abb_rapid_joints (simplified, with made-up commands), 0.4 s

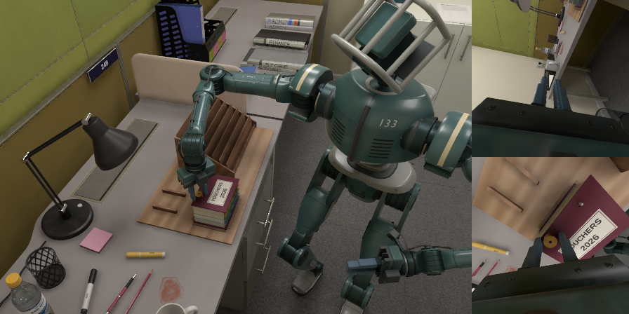R joints 85 73 -93 106 86 -83 141, 419 -376 117, 0 0 -100, -95 31 0, 33. L joints 51 75 -101 127 -100 -29 61, 377 139 130, 64 -77 -8, -5 7 -100, 13. Torso joints 350. Base. Camera 1007 264 1047, -58 -47 -67, -62 78 -2
T_ROB_R: MoveAbsJ [84.9,73.1,-93.1,105.5,86.4,-82.8,141.0], v10, fine, tool0;
T_ROB_R: g_MoveTo 33.4;
T_ROB_L: MoveAbsJ [50.6,74.6,-101.2,127.2,-99.6,-28.8,61.4], v10, fine, tool0;
T_ROB_L: g_MoveTo 13.3;
Set_torso [349.7];
Set_base [0.0,0.0,0.0];

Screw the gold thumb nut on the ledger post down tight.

T_ROB_R: MoveAbsJ [86.3,73.1,-94.7,105.6,86.7,-82.5,89.5], v20, fine, tool0;
T_ROB_R: g_MoveTo 32.9;
T_ROB_L: MoveAbsJ [50.6,74.7,-101.1,127.3,-99.5,-28.7,61.3], v10, fine, tool0;
Set_base [-0.2,-0.1,0.0];
